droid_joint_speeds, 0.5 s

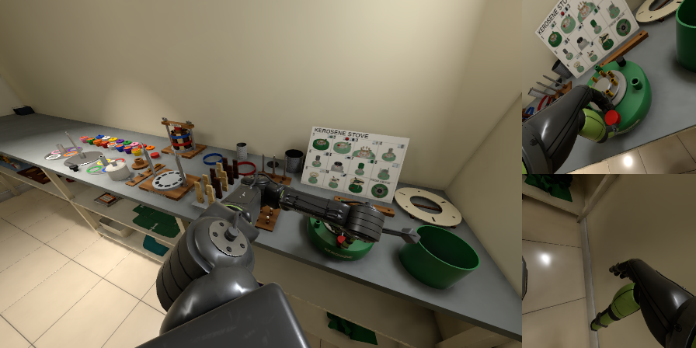R joints -25 13 -1 74 1 -19 0, 224 -325 511, -10 -20 -97, 99 7 -12, 96, tips 15 -12 123, 21 106 124, 4 106 125, -13 107 122, -28 104 102. L joints 51 53 -57 125 34 -113 100, 431 283 947, 0 0 -100, -66 -75 0, 26, tips 15 -27 124, 24 -68 125, 6 -68 125, -10 -40 65, -21 -39 59. Torso joints 450. Base. Head 66 35. Camera 56 81 1436, 33 75 -57, 92 -40 0

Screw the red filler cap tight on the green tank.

[0.00, 0.00, 0.00, 0.00, 0.00, 0.00, 0.00, 0.00, 0.000, 0.000, 0.000, 0.000, 0.000, 0.000, 0.000, 0.000, 0.000, 0.000, 0.000, 0.000, 0.000, 0.000, 0.000, -0.05, 0.26, 0.01, 0.13, 0.04, 0.51, -0.48, 0.90, 0.001, -0.018, -0.005, -0.002, 0.008, -0.003, -0.002, 0.008, -0.003, 0.000, 0.002, -0.008, -0.001, 0.000, -0.006, 0.000, 0.000, 0.000, 0.000, 0.00, 0.00]
